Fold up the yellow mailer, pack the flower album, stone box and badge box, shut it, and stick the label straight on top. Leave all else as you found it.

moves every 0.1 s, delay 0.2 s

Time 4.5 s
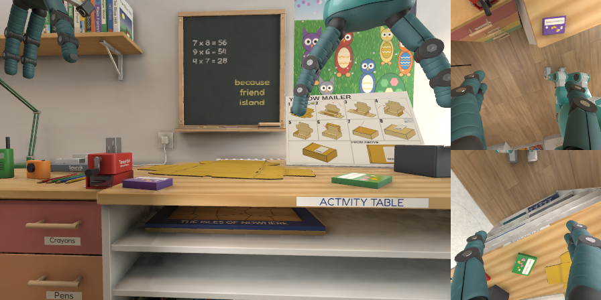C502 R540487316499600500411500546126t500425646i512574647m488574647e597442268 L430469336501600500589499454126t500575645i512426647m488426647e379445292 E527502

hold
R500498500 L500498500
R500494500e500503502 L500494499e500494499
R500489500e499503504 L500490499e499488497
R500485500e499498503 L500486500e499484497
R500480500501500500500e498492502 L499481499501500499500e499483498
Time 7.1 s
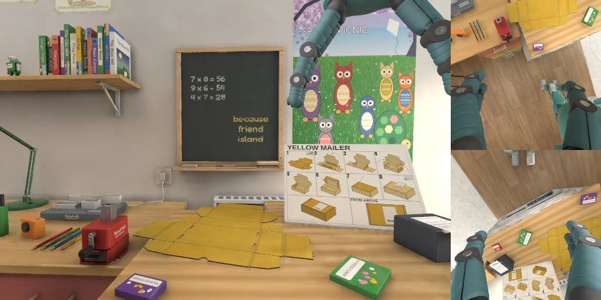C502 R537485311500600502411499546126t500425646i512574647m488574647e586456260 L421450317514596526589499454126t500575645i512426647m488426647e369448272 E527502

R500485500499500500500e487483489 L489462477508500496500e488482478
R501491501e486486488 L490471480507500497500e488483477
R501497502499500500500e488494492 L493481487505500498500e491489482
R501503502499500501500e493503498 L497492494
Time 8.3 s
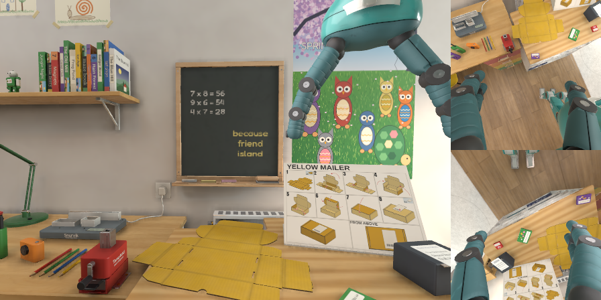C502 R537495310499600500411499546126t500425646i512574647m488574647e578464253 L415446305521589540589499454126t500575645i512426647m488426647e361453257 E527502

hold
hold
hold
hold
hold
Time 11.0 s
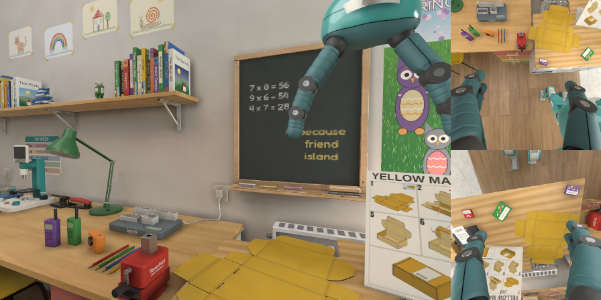C502 R537495310499600500411499546126t500425646i512574647m488574647e576464248 L414446305521589540589499454126t500575645i512426647m488426647e359453258 E527502

B544482553
B536485544
B526489532
B516493519
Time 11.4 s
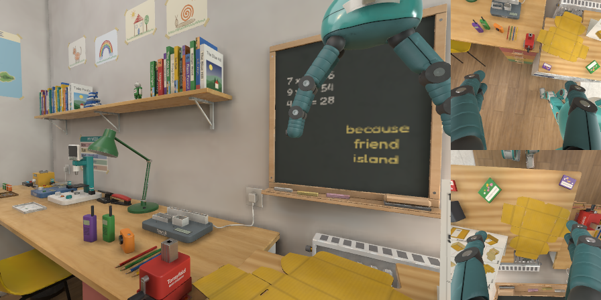C502 R537495310499600500411499546126t500425646i512574647m488574647e576464250 L414446305521589540589499454126t500575645i512426647m488426647e360453258 E527502

hold
hold
hold
hold
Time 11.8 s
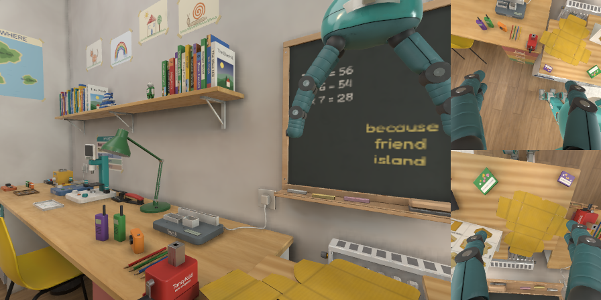C502 R537495310499600500411499546126t500425646i512574647m488574647e577463253 L415446305521589540589499454126t500575645i512426647m488426647e361453257 E527502

hold
hold
hold
hold
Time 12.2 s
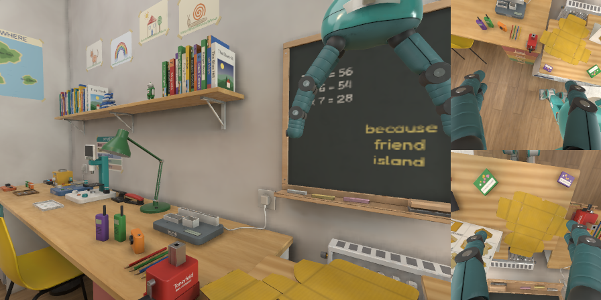C502 R537495310499600500411499546126t500425646i512574647m488574647e577464253 L414446305521589540589499454126t500575645i512426647m488426647e361453257 E527502

R500503500e500506502 L500502501
R501513502499500501500e501524510 L503509505498500501500e502506505
R501521503498500501500e506535515 L503517505e504513507
R501521502e510529515 L501518502e503518504
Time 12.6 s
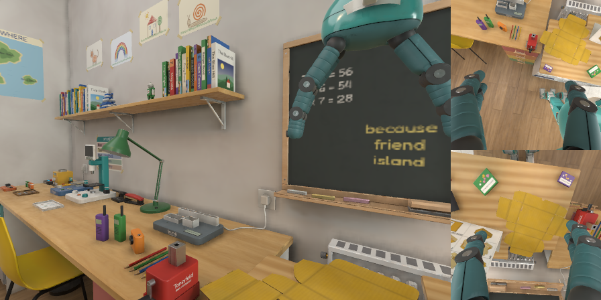C502 R537496310499600500411499546126t500425646i512574647m488574647e578464253 L415447305521589540589499454126t500575645i512426647m488426647e361453257 E527502

R499505499502500499500e510511509 L498509496502500499500e500516498
R498492496 L496499492
hold
R500498499500500500500 L500499499500500500500
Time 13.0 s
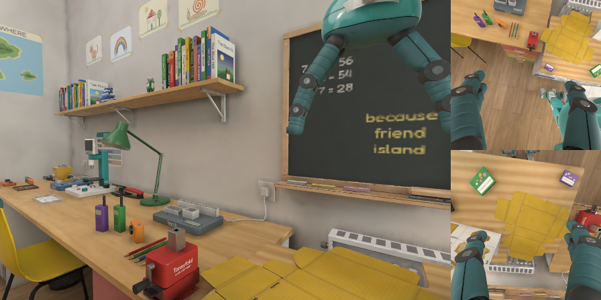C502 R538493311499600500411499546126t500425646i512574647m488574647e581467258 L415444306521590539589499454126t500575645i512426647m488426647e362450259 E527502

L501501502500500500500
R500502501
E497503
E481521
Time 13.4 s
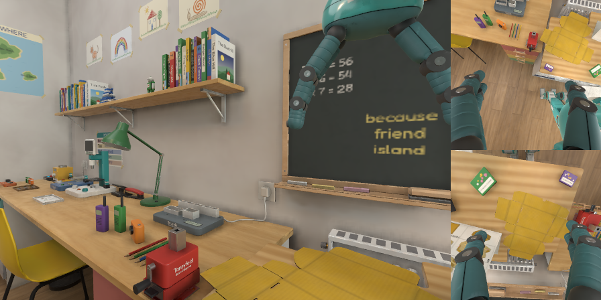C502 R537492310499600500411499546126t500425646i512574647m488574647e581466258 L415444305521589540589499454126t500575645i512426647m488426647e362451258 E527502

L500501500 E454551
E427581
E412598
E415593
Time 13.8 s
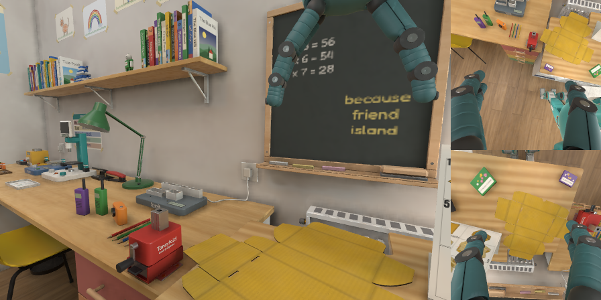C509 R528490314499600500407499536126t500425646i512574647m488574647e577463267 L407441295517589542593499464126t500575645i512426647m488426647e359448242 E521509

E438568
hold
hold
hold
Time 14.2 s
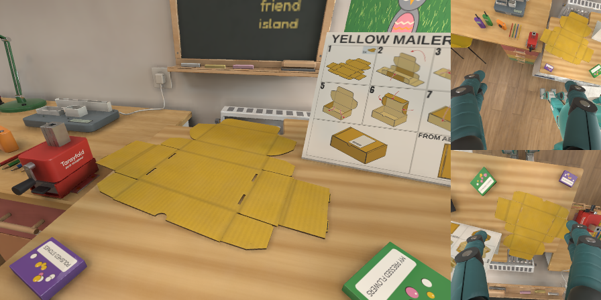C530 R498481319499600499400499504126t500425646i512574647m488574647e560454291 L389432262502589545600499496126t500575645i512426647m488426647e362439196 E502530

hold
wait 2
R500502501t500501500i500499500m500499500 Lt500499500i500501500m500501500
R500514502501503501500t500509500i500491500m500491500e508501500 Lt500491500i500509500m500509500
R500528504501505503500t500512500i500488500m500488500e517502500 Lt500488500i500512500m500512500
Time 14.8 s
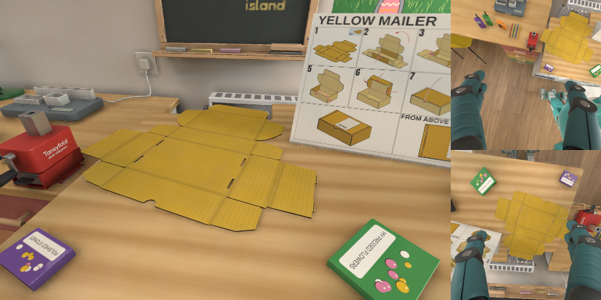C532 R495480319499600499400499501126t500425646i512574647m488574647e558454293 L388431259501589545600499499126t500575645i512426647m488426647e363439193 E500532

R501541507501507505500t500511500i500489500m500489500e522504499 Lt500489500i500511500m500511500
R501550508501509505500t500508499i500490499m500490499e521512499 Lt500492500i500511500m500511500
R501554508501510506500t500507500i500489500m500489500e518523500 Lt500493500i500511500m500511500
R500556508500509506500t500506500i500489500m500489500e515532500 Lt500494500i500511500m500511500
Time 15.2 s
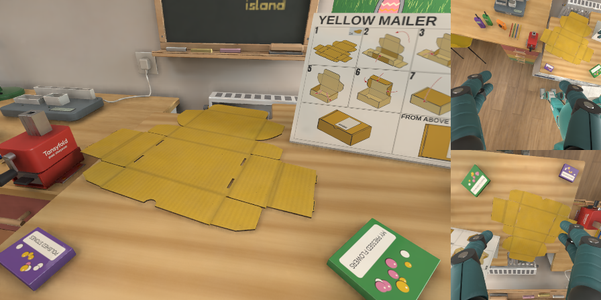C532 R495491321496600501400496508109t500436646i512562647m488562647e564455293 L388431259501589545600499499109t500564646i512438647m488438647e363438193 E500532

R500553509501509506500t500506500i500488500m500488500e512535498 Lt500494500i500511500m500511500
R500553509502510506500t500507500i500489496m500489496e510538496 Lt500494499i500511496m500511496
R500554508502510506500t500508500i500489492m500489492 Lt500493499i500511492m500511492
R500553508501509506500t500508500i500487485m500487485 Lt500492499i500513486m500513486
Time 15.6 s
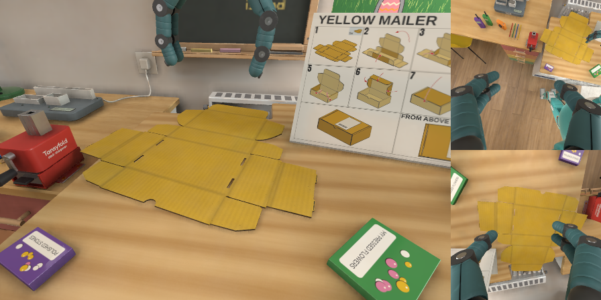C532 R495515325488599504403487522088t500444646i512549647m488549647e570467293 L388431259501589545600499499088t500556646i512450647m488450647e363438193 E500532

R500544507501508505500t500509496i500488487m500488487 Lt500491497i500512487m500512487
R500535505501506504500t500509493i500489492m500489492 Lt500491494i500511492m500511492
R499519503501503502500t500509490i500490497m500490497 Lt500491491i500510497m500510497
Rt500512487i500494499m500494499 Lt500487487i500506499m500506499
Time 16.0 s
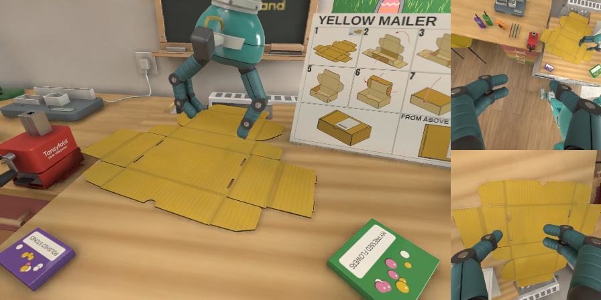C532 R495537329481598507408480535061t500454645i512532633m488532633e573482290 L388431259501589545600499499062t500547645i512467634m488467634e363438193 E500532

R500500500t500511490i500495500m500495500 Lt500489490i500506499m500506499
Rt500508494i500496500m500496500 Lt500491494i500505500m500505500
Rt500506498 Lt500494498i500504500m500504500
Rt500505500 Lt500495500
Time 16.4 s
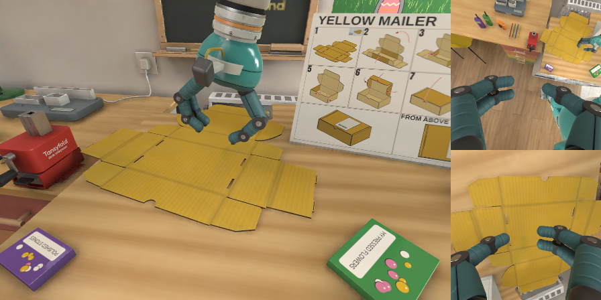C532 R495542330479597509410478537038t500468631i512524631m488524631e573485289 L388431259501589545600499499038t500532632i512476631m488476631e363439193 E500532

Rt500506500 Lt500494500
Ri500499499m500499499 L499501501t500495499i500501499m500501499
Rt500507497i500496498m500496498 L499502501499500499500t500493497i500504498m500504498
Rt500500499i500499500m500499500 L499504501t500500499i500501500m500501500
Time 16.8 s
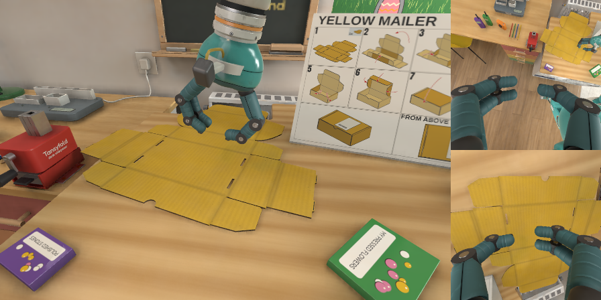C532 R495542330479597509410478537028t500475629i512521631m488521631e573485289 L388432259501589545600499499028t500525630i512480631m488480631e363439193 E500532

Rt500504498i500496499m500496499 L498505502499500499500t500498499i500503499m500503499
Rt500499502i500501501m500501501 L497506502499500498500t500501502i500498501m500498501
L497507503498499497500e499504501
L497509503498499497500e498505502
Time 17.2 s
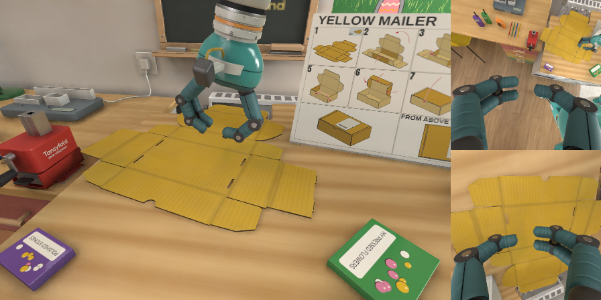C532 R495542330479597509410478537022t500479628i512518630m488518630e573485289 L388433259502590544600498499022t500521628i512482630m488482630e363439192 E500532

L496511504497500497500e498505501
L495511504497500497500e499504499
Ri500501500m500501500 L495513505497499496500e499506499
L495514505497499496500e498507499
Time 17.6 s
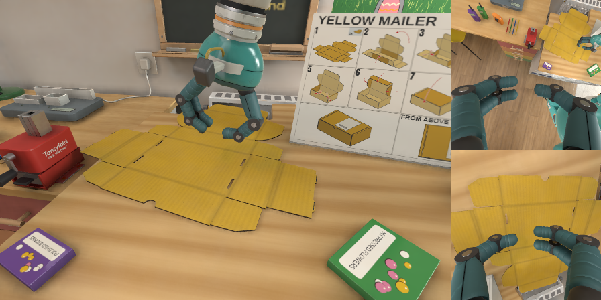C532 R495541330479597509410478537023t500479630i512519630m488519630e573484289 L386437261506591541600494500024t500521630i512480630m488480630e362441192 E500532

L495516504497499495500e498507498
L495518505496499495500e498508498
L494520506496500494500e498509499
L494521506496500494500e498510499
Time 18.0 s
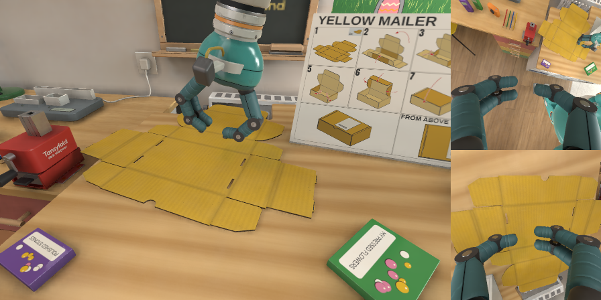C532 R495541330479597509410478537024t500479630i512520630m488520630e573484289 L384443263511592537599488502024t500521630i512480631m488480631e361444191 E500532

L495523505496499493500e498511499
L495525506496499493500e498511499
L495526506496499493500e497513501
L496528506495499492500e497513500
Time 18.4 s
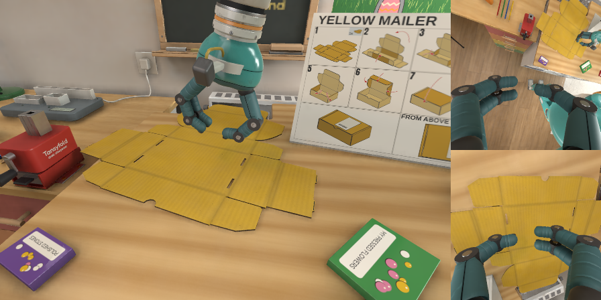C532 R495542330480597509410478537024t500479630i512520630m488520630e573485290 L382452265519593531598479504024t500521630i512480631m488480631e360447191 E500532

L497530506495499491500e498513500
L498531505495500491500e498514500
L499533506495500491500e498515501
L500534506495500491500e498515501
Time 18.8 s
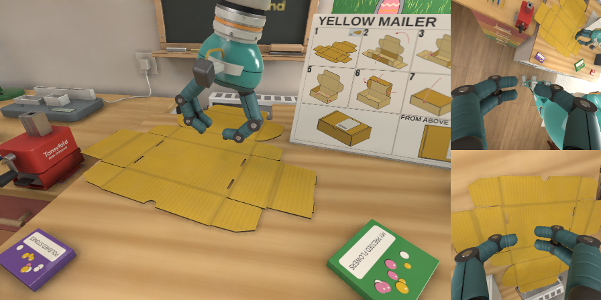C532 R495542330479597509410478537024t500479630i512520630m488520630e573485289 L380464268530592524594468507024t500521630i512480631m488480631e359453191 E500532

L502537505494499490500e498518503
L504537505494499490500e498519503
L505537507495499490500e498521506
L505535509497499489500e499522505
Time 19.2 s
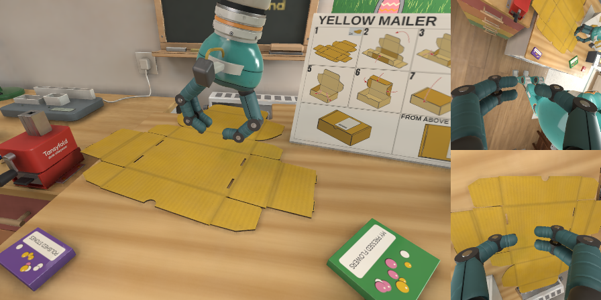C532 R495541330479597509410478537024t500479630i512520630m488520630e573485289 L381479270543589517589455511024t500521630i512480631m488480631e358460192 E500532

L506535511498499489500e499524507
L509534513498499489500e499526510
L512533515498499490500e501525512
L514538515497500490500e501525514
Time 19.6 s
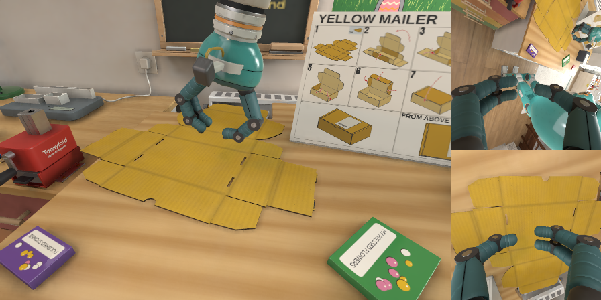C532 R495542329480598508410478537024t500479630i512520630m488520630e573485290 L383494273556582512581443515024t500521630i512480631m488480631e358469194 E500532

L518536515497501490500e502526515
L522536515497501490500e503525517
L524536516496501491500e504525519
L527532521497502491500e505524524
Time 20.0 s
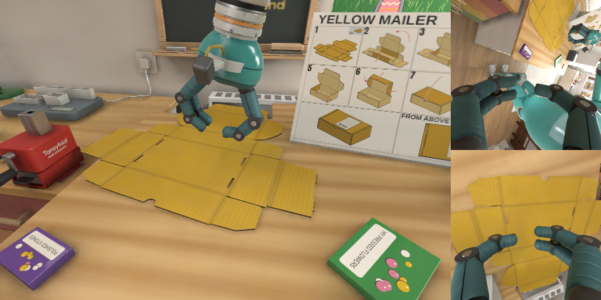C532 R495541330479597509410477537024t500479630i512520630m488520630e573484290 L389509280568573509571432518024t500521630i512480631m488480631e358480201 E500532

L530529525498502492500
L533526528499503493500
L536524528499504494500e510520534
L539522527499504495500e511516535
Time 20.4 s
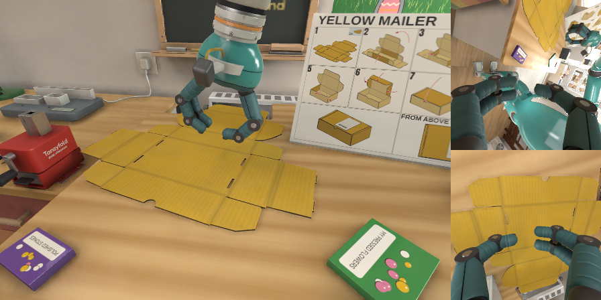C532 R495542330480597509410478537024t500479630i512520630m488520630e573485289 L401523288577563504561424520024t500521630i512480631m488480631e360491211 E500532

L541520527499505497500e512513536
L542519525499506498500e514511538
L543517523500507499500e515507538
L543514521500507501500e516503538
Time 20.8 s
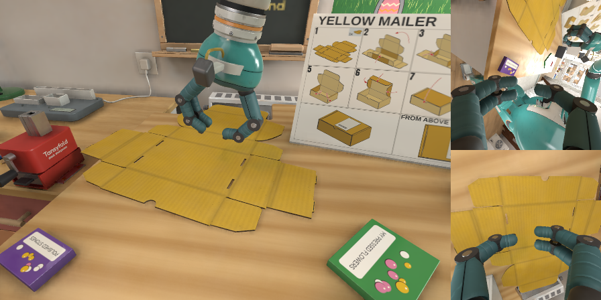C532 R495542330480597509410478537024t500479630i512520630m488520630e573485289 L417533300582557497557419517024t500521630i512480631m488480631e365499227 E500532

L542513519500508502500e517500538
L541512518500508503500e517497538
L539510517501508504500e518494537
L537509515502508506500e519491536
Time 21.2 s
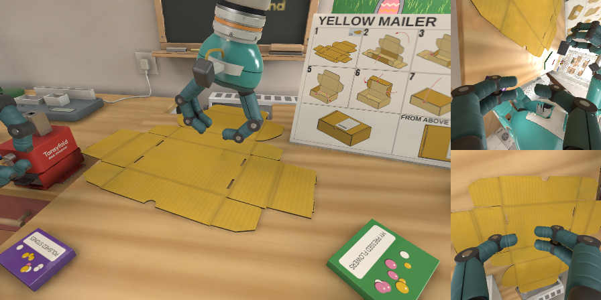C532 R495542330480597509410478537024t500479630i512520630m488520630e573485289 L435540309581557487558420511024t500521630i512480631m488480631e373501244 E500532

L534508514502508507500e520488534
L531508513502508507500e520486532
L527506512503508508500e519484530
L523505512504507509500e519482527
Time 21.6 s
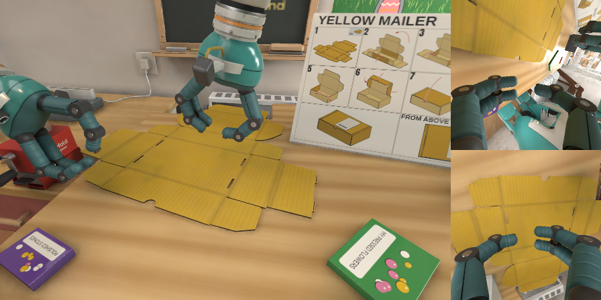C532 R495541330480597509410478537024t500479630i512520630m488520630e573484289 L451544316574563479565424503024t500521630i512480631m488480631e381497260 E500532

L520504512505506509500e519481525
L517503512505506509500e519479523
L512503512505506510500e519480521
L509501513506506510500e518479519
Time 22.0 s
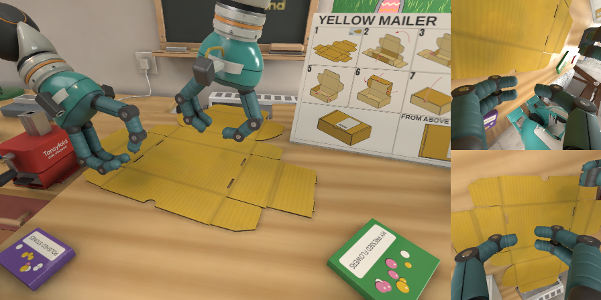C532 R495541330480597509410478537024t500479630i512520630m488520630e573484289 L461547322564573475574433491024t500521630i512480631m488480631e390490272 E500532

L507500513506505510500e517478517
L505499514506505509500e517479516
L502498514506504509500e516480513
L500497514505503509500e515480511
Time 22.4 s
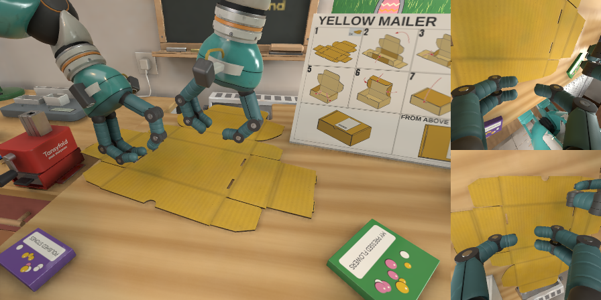C532 R495542330480597509410478537024t500479630i512520630m488520630e573485289 L465548327550583476581445480024t500521630i512480631m488480631e398481281 E500532

L499495514506503509500e514480510
L498496513506503508500e512482508
L498494513506503507500e512482507
L497494512505502507500e511485506
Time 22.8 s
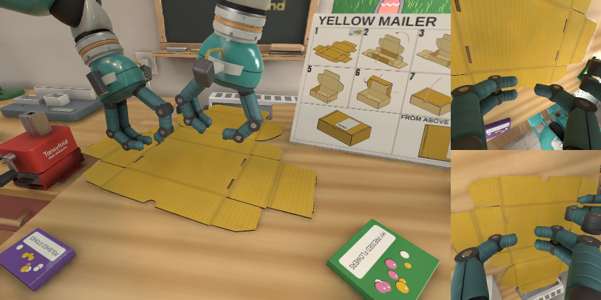C532 R495542330480597509410478537024t500479630i512520630m488520630e573485289 L465547333537591481586458472024t500521630i512480631m488480631e405473286 E500532

L496494511504502506500e509487505
L496495510504501505500e508488504
L497495509504501504500e507489503
L498495508503501504500e506491502
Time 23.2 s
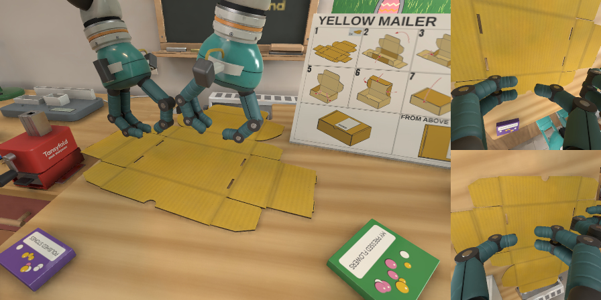C532 R495542330480597509410478537024t500479630i512520630m488520630e573485289 L464544339527595486589469466024t500521630i512480631m488480631e409466288 E500532

L498497506502501503500e505494502
L498497504502501502500e503495501
L499496503e502496500
L499500500500500501500e501499501
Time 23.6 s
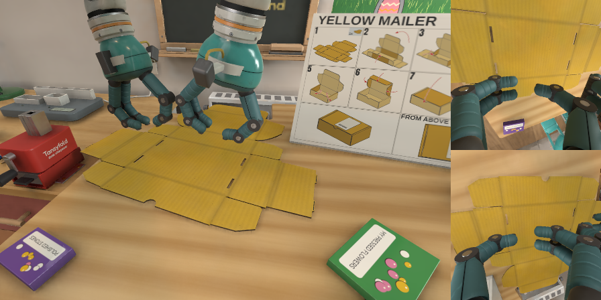C532 R495542330480598509410478537024t500479630i512520630m488520630e573485289 L463542342522597490590476463024t500521630i512480631m488480631e412462289 E500532

hold
hold
L500498501
hold
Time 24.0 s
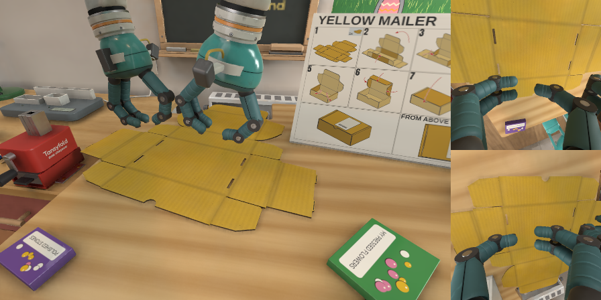C532 R495542330480598509410478537024t500479630i512520630m488520630e573485290 L462542343521597491590478463024t500521630i512480631m488480631e412461290 E500532

R499508500 L500509500
R498518500 L498519501
R497529500 L497527502
R496535501500501501500 L498527502
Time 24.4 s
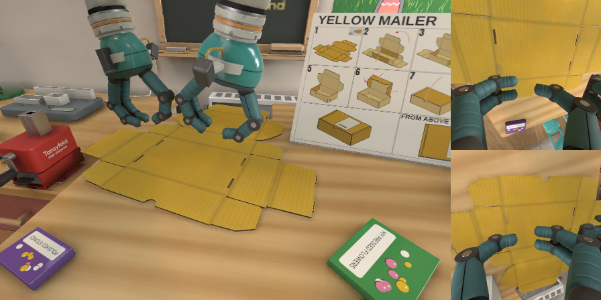C532 R495542330480597509410478537024t500479630i512520630m488520630e573485290 L462543343521597491590478463024t500521630i512480631m488480631e413462290 E500532

R496536501 L498527502
R497529500 L498527502
R498521500 L499523501
R499515500 L499516500
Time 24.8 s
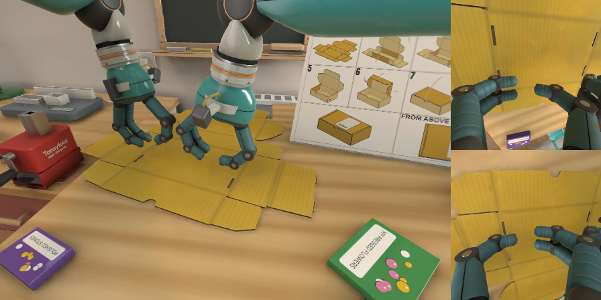C532 R493556330479597509410477538024t500479630i512520630m488520630e570492288 L461554344520597491590478463024t500521630i512480631m488480631e415469290 E500532

R500510500 L500510500
R500507500 L500507500500500499500
R500505500 L500505500
R500503500 L500503500
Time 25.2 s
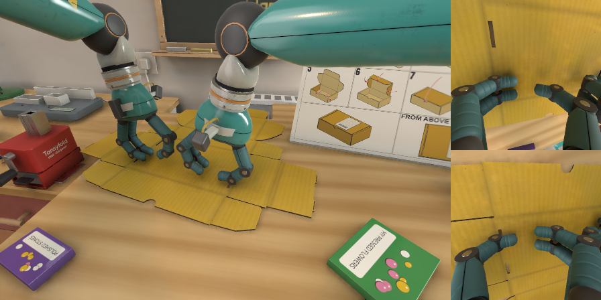C532 R493564330479597509410477538024t500479630i512520630m488520630e569496286 L461562344520597491590478463024t500521630i512480631m488480631e417474290 E500532

hold
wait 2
R500503500 L501502500
R500504500 L501503500
R502504499500499500500 L502503498500499500500
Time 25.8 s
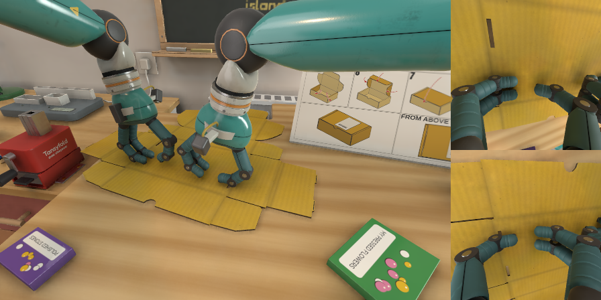C532 R493565330479597509410478538024t500479629i512520630m488520630e568497286 L461563344521597491590477463024t500521630i512480630m488480630e417476290 E500532

R504504498500497501500 L503503496500498500500
R508504497499496501500 L506502492500496500500i500499501m500499501
R512504495499495500500e512498499 L508502488499494500500
R515503494500492500500t500496502 L511502484499492500500
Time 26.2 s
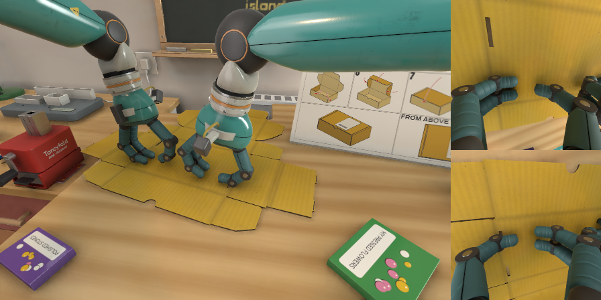C532 R493565330479597509409477536022t500481629i512520630m488520630e569497286 L461563344521597492591478464023t500521630i512481630m488481630e417475290 E500532

R518503493500490501500 L513502481500491500500i500499502m500499502
R520503492500490501500t500495502 L514502479500490500500
R522503491500489500500 L515502478499488499500e497488500
R521504491500488500500t500494503 L517502477499488499500e499488500
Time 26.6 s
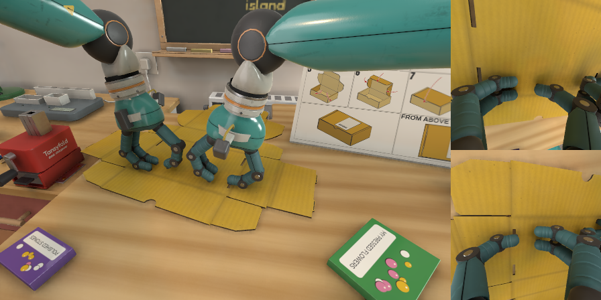C532 R498565327478597506406478526021t500481628i512520630m488520630e574496286 L466563338521598495594478474023t500521630i512480630m488480630e414472290 E500532

R521504492500488500500 L517502477499488499500i500498502m500498502
R520504492499489500500 L516503479499489500500i500498501
R519504493499490500500t500495502 L515503481499490500500
R517504494500492500500 L514503483499491500500
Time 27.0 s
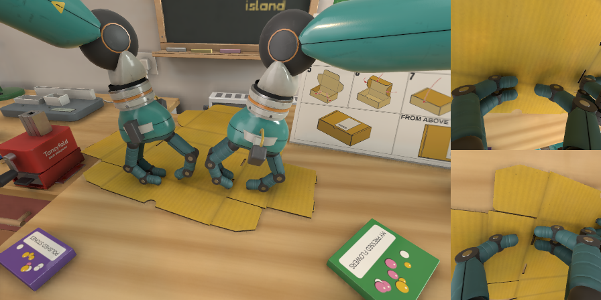C532 R506565324478597503403478509023t500480629i512520630m488520630e582495284 L473564329523597498597477491024t500521630i512480631m488480631e413467290 E500532

R514504495500493501500t500494503 L511503485500493500500m500499501
R510504496499495501500 L508502489500495499500i500499501
R507502497499497500500t500490503i500504500m500504500 L505500493499497499500t500504500i500495501m500494501
R505491499t500490502 L502489498499498500500i500494501m500493501
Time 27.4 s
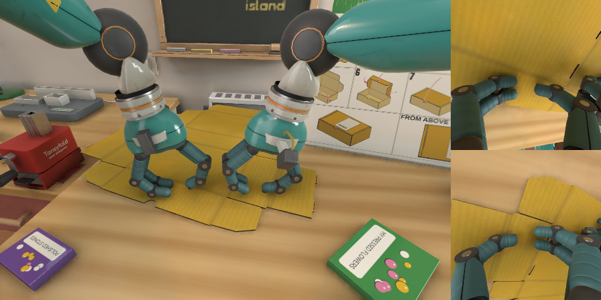C532 R512565322478597500403478497024t500479629i512520630m488520630e587494282 L478564323522598501598478503024t500521630i512480631m488480631e415463291 E500532

R505478503500500499500t500490502 L499477503500499502500i500494501
R512471515500500498500t500493500i500505500m500505500 L488471514500500503500t500505500i500494500m500494500
R522474527500500496500t500499499 L475474524500500504500i500497499m500497499
R529481535500500495500t500502498 L466481531500500504500
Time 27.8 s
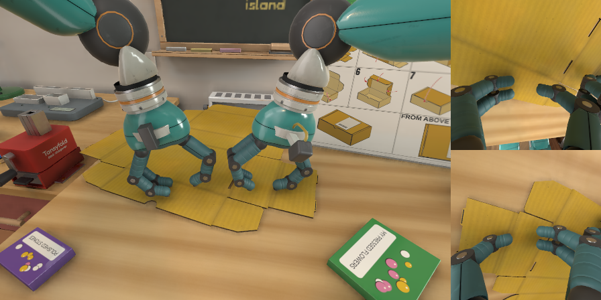C532 R514560321479598499402479494036t500470631i512523630m488523630e589491282 L479559322521598502597479506033t500525630i512475632m488475632e415459290 E500532

R532486538500500496500t500503499i500502500m500502500 L463486535500500504500t500502500m500500499
R533488539500500496500 L462489535499500504500
R533489538500500495500 L464489534499500505500
R527490532501500496500 L469491528500500504500e503499501
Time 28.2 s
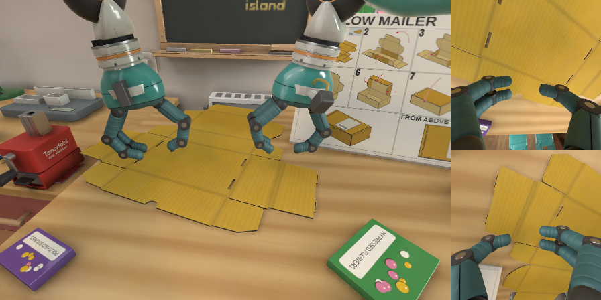C532 R526551335484599499401484494040t500470630i512527631m488527631e589485284 L466549334516599501599484506039t500528630i512472631m488472631e410456288 E500532

R521493524501500497500 L477493521500500503500e503499501
R512496513 L487495512
R504499504500500499500 L496500504500500501500
hold
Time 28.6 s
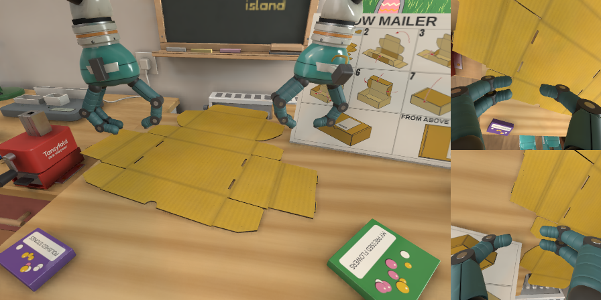C532 R538547349489599499401489494040t500471630i512528631m488528631e586480287 L452545346511599501599489506040t500529630i512472631m488472631e410457288 E500532

hold
hold
hold
R499502500
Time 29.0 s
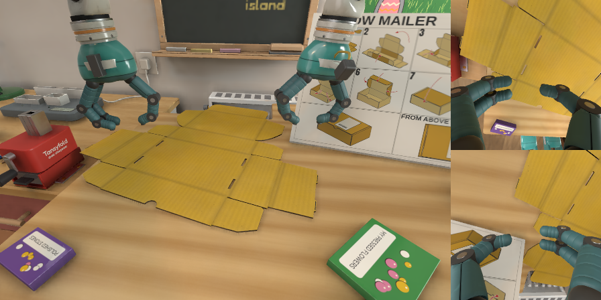C532 R539546350490600499401490494040t500471630i512528631m488528631e585480287 L451544347510600501599490506040t500529630i512472631m488472631e410457289 E500532

hold
hold
L500501500
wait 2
R493504490500503500500 L495506496500504500500
R485507479500506500500e509502496 L489511493500509500500
